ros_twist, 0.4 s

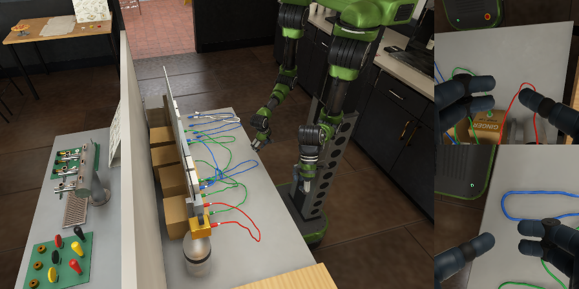R 262 -62 108, 15 0 -99, 92 37 14, 23, tips 0 -21 130, 12 19 131, -12 19 131. L 302 424 351, 1 -17 -99, 18 97 -16, 23, tips 0 21 130, 12 -19 131, -12 -19 130. Base. Camera 799 1057 1229, -18 -73 -66, -97 26 -2

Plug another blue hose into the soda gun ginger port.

right_twist: {linear: {x: 0.007, y: 0.028, z: -0.129}, angular: {x: 0.06, y: 0.24, z: -0.95}}
right_gripper: {position: 0.023}
right_thumb: {thumb_x: 0.000, thumb_y: 0.000, thumb_z: 0.000}
right_index: {index_x: 0.000, index_y: 0.000, index_z: 0.000}
right_middle: {middle_x: 0.000, middle_y: 0.000, middle_z: 0.000}
left_twist: {linear: {x: 0.001, y: 0.001, z: -0.001}, angular: {x: 0.00, y: 0.00, z: 0.00}}
left_gripper: {position: 0.023}
left_thumb: {thumb_x: 0.000, thumb_y: 0.000, thumb_z: 0.000}
left_index: {index_x: 0.000, index_y: 0.000, index_z: 0.000}
left_middle: {middle_x: 0.000, middle_y: 0.000, middle_z: 0.000}
cmd_vel: {linear: {x: 0.000, y: 0.000}, angular: {z: 0.000}}
